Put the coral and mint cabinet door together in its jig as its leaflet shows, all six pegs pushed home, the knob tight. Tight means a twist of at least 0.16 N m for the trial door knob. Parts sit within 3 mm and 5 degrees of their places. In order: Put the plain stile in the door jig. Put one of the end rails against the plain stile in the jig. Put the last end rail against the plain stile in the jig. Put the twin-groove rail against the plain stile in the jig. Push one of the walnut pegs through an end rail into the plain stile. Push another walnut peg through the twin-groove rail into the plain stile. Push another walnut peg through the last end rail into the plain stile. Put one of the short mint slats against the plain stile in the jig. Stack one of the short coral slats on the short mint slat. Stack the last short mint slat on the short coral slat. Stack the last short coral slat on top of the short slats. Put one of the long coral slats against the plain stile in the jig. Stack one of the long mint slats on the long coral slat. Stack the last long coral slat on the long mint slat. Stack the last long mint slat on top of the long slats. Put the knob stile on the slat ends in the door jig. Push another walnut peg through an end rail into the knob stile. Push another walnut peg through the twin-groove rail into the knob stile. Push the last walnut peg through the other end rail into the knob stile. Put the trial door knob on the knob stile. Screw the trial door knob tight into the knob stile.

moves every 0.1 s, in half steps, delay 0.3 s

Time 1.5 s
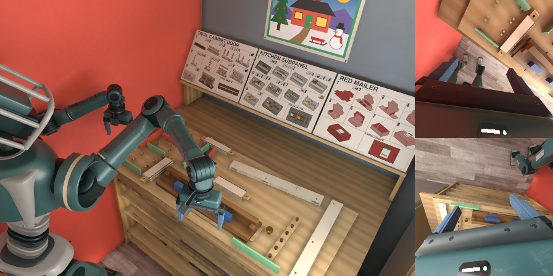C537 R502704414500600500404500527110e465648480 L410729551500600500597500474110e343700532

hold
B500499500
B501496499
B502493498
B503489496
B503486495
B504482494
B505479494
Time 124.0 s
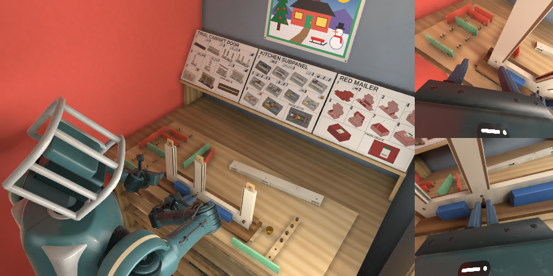C537 R495772504561524575577500437011e506712424 L449756523521553582597500475066e373706510

R505500506e507514490
R505500506e505512491
R503500503e501506496
Re500502500
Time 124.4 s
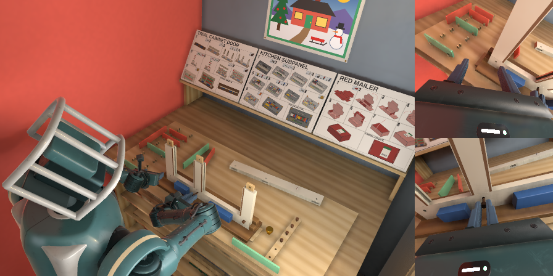C537 R496771506561523576578500437011e506713424 L449756523521553582597500475066e373707510

hold
hold
R505500506
R509500513
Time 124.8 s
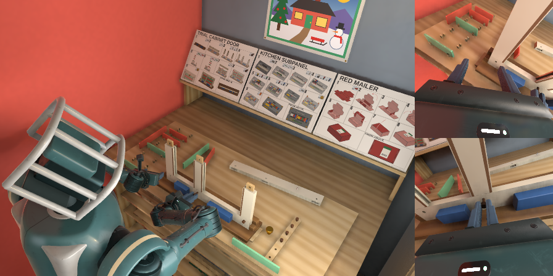C537 R496771506561523576578500437011e506714423 L449756523521553582597500475066e373707510

R512500514
R511500514
R509500511
R508500509
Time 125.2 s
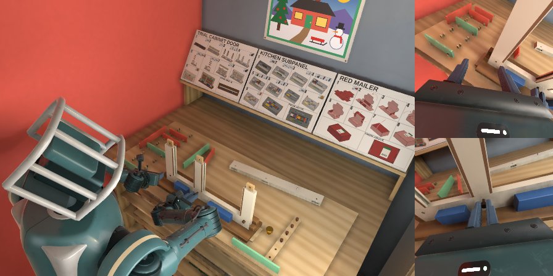C537 R498771508561523576578500437011e506714423 L449756523521553582597500475066e373706510

R505500506
hold
hold
R503500503 L491484487487502502500
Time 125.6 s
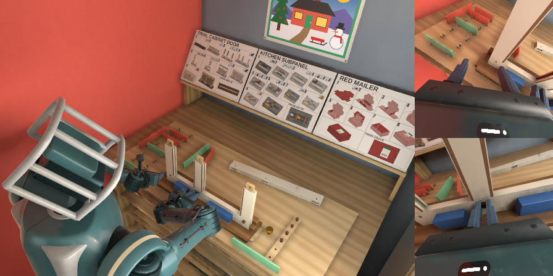C537 R499771510561523576578500437011e506714423 L449756522521553582597500475066e373706510

R502500501500500500513 L486464471474504505500
R500500500 L490444464467504505500
R499500498 L501434463465504506500
R489498486 L508428461462504507500e504450507
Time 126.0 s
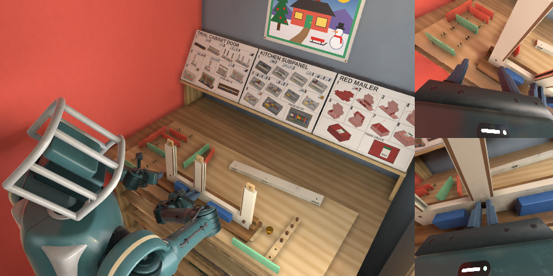C537 R499771510561523576578500437011e506714423 L447752520521561577597499474066e370704510

R478496470500500500503 L509426455460504507500
R470482453501500504500 L511428451463504505500
R469470443503502509500 L512430447463504505500
R488468444506504521500 L512434441462504507500
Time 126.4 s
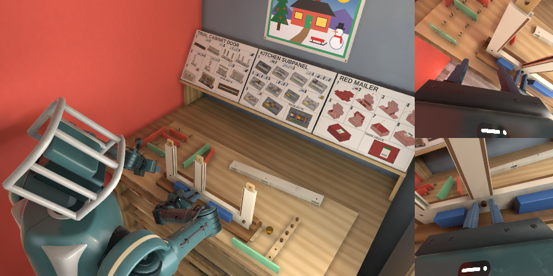C537 R495771505561523576578501437027e506714423 L448735510520582554596496471066e369694512

R506478452508506530500 L511440435462504507500
R521482458509510534500 L510456432465504506500
R523484459508510536500 L507472435472504504500
R525484459510510536500e547490456 L504486459482502503500
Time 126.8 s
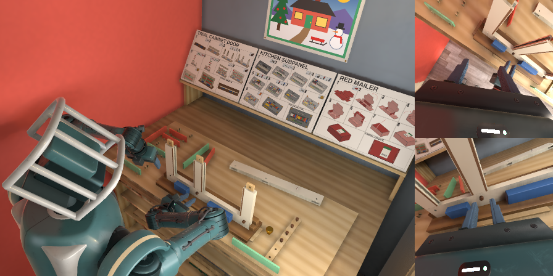C537 R494765494559530575575516435027e514712418 L450722497517594529595492470066e375688512

R527486460509512534500e545488455 L502496486
R530488463509512534500e542490452
R532488464509512534500
R534490464507514533500
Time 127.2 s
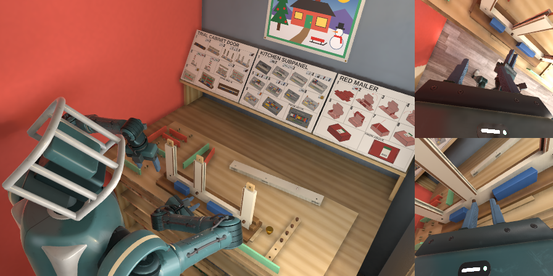C537 R499762485555540573562539432027e524710408 L451719490515597519595491469066e379687512

R534492464507514533500
R535492467507514533500
R537494467505516533500
R539496468505516531500
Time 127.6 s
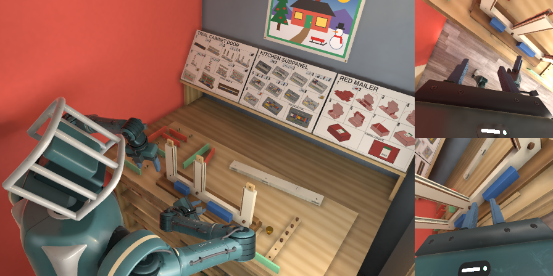C537 R506760477551549570542557429027e533709396 L451719490515597519595491469066e379687512

R540498470505516531500
R542498473505518533500
R544498473505520533500
R543498475503520530500
